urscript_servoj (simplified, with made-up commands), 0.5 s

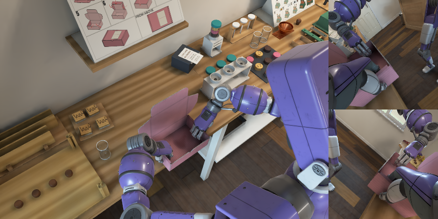R joints 50 31 -50 77 85 -73 -73, 437 -93 24, 1 4 -100, -14 99 3, 4, tips 16 48 123, 21 68 124, 4 67 125, -12 64 120. L joints 59 40 -65 83 89 -67 -66, 434 139 36, 2 9 -100, 10 99 10, 4, tips 15 -50 121, 21 -70 124, 4 -69 124, -12 -68 121. Torso joints 526. Base. Camera 25 455 1121, 46 -36 -81, -60 -80 2
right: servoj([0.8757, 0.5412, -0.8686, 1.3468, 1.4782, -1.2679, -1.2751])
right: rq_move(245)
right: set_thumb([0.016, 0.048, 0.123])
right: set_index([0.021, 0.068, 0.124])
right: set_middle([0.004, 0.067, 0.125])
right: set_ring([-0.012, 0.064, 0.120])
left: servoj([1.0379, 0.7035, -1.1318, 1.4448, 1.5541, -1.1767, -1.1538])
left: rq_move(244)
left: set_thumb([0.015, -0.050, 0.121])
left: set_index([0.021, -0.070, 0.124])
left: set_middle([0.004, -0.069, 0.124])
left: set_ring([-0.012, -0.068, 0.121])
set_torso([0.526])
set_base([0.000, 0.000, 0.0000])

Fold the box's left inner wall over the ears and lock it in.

right: servoj([0.8729, 0.5353, -0.8734, 1.3362, 1.4717, -1.2618, -1.2805])
right: rq_move(255)
right: set_thumb([0.016, 0.066, 0.115])
right: set_index([0.021, 0.056, 0.121])
right: set_middle([0.004, 0.064, 0.124])
right: set_ring([-0.011, 0.057, 0.117])
left: servoj([0.9969, 0.7014, -1.0952, 1.3939, 1.6279, -1.1525, -1.2635])
left: rq_move(255)
left: set_thumb([0.018, -0.067, 0.113])
left: set_index([0.020, -0.061, 0.123])
left: set_middle([0.004, -0.066, 0.123])
set_base([0.000, 0.000, -0.0001])
